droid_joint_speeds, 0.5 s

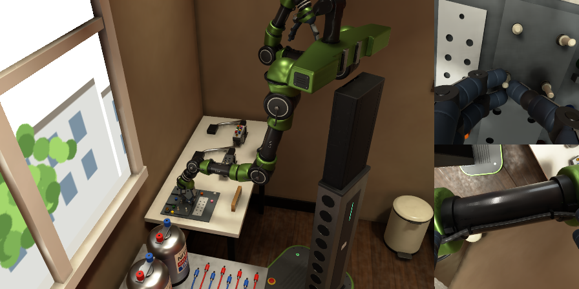R joints -5 79 126 -4 115 2, 275 -196 1626, 0 0 -100, 100 0 0, 126, tips 0 -75 146, 12 74 147, -12 74 147. L joints 20 6 79 -16 -52 -158, 509 405 893, -9 0 -100, 80 60 -7, 0, tips 0 8 146, 12 -9 147, -12 -6 146. Torso joints 815. Base. Camera -663 1274 2261, 60 -56 -58, -71 -70 -5

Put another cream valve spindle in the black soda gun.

[0.00, 0.00, 0.00, 0.00, 0.00, 0.00, 0.00, 0.000, 0.000, 0.000, 0.000, 0.000, 0.000, 0.000, 0.000, 0.000, -0.02, -0.02, 0.14, 0.01, -0.12, -0.01, 1.00, 0.000, -0.007, -0.005, 0.000, 0.008, -0.004, 0.000, 0.007, -0.002, 0.000, 0.000, 0.000, 0.000]
